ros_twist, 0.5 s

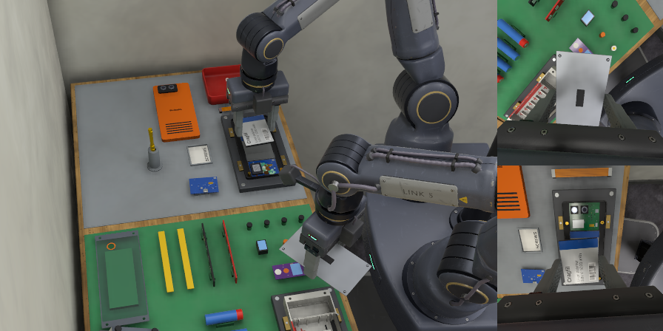R 408 -158 86, 0 0 -100, -98 -22 0, 57. L 311 178 121, 0 0 -100, -68 -73 0, 75. Base. Camera 512 827 1069, -7 -67 -74, -100 5 4

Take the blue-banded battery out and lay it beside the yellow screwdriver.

right_twist: {linear: {x: 0.160, y: 0.060, z: 0.144}, angular: {x: 0.02, y: 0.00, z: 1.03}}
right_gripper: {position: 0.049}
left_twist: {linear: {x: 0.000, y: 0.000, z: 0.000}, angular: {x: 0.00, y: 0.00, z: 0.00}}
left_gripper: {position: 0.065}
cmd_vel: {linear: {x: 0.000, y: 0.000}, angular: {z: 0.000}}
